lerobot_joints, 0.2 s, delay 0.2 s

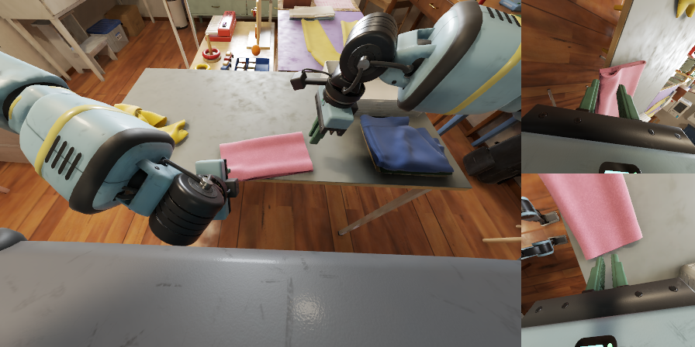R joints 125 36 -91 104 -88 83 -22, 518 -125 91, 7 11 -99, 100 0 7, 13. L joints 133 24 -116 143 45 -89 40, 407 95 47, 63 -2 -78, 78 9 62, 32. Torso joints 343. Base. Camera 202 2 427, 51 2 -86, 4 -100 0
{"right_j1.pos": 125.4, "right_j2.pos": 35.8, "right_j3.pos": -91.1, "right_j4.pos": 104.2, "right_j5.pos": -88.0, "right_j6.pos": 82.8, "right_j7.pos": -21.9, "right_grip.pos": 12, "left_j1.pos": 133.2, "left_j2.pos": 24.1, "left_j3.pos": -116.4, "left_j4.pos": 143.1, "left_j5.pos": 44.8, "left_j6.pos": -88.8, "left_j7.pos": 40.4, "left_grip.pos": 29, "t1.pos": 343.3, "forward.pos": 0.0, "left.pos": 0.0, "turn_left.pos": 0.0}

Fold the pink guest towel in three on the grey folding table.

{"right_j1.pos": 125.5, "right_j2.pos": 33.5, "right_j3.pos": -91.3, "right_j4.pos": 102.6, "right_j5.pos": -87.9, "right_j6.pos": 83.7, "right_j7.pos": -22.2, "right_grip.pos": 48, "left_j1.pos": 133.3, "left_j2.pos": 24.3, "left_j3.pos": -116.2, "left_j4.pos": 143.3, "left_j5.pos": 45.2, "left_j6.pos": -88.7, "left_j7.pos": 40.3, "left_grip.pos": 29, "t1.pos": 343.3, "forward.pos": 0.1, "left.pos": 0.0, "turn_left.pos": 0.0}
